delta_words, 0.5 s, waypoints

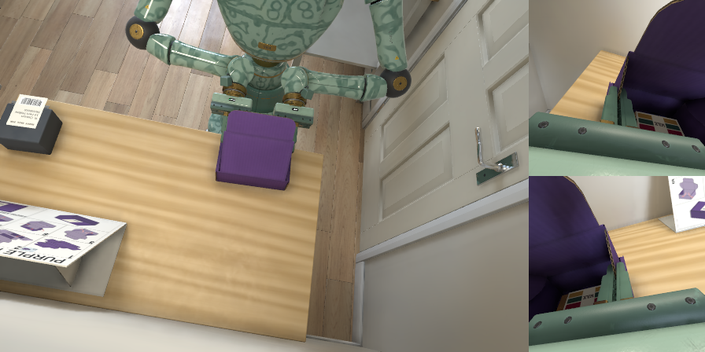R -3 841 454, -13 22 -97, -99 3 14, 2. L 178 838 435, -9 20 -98, -100 -2 9, 2. Base. Camera 948, 12 92 38, 99 -13 0

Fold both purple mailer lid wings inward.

R left 1 down 2 tipaway 1 open 22 L down 2 tipaway 1 close 2 B500500500
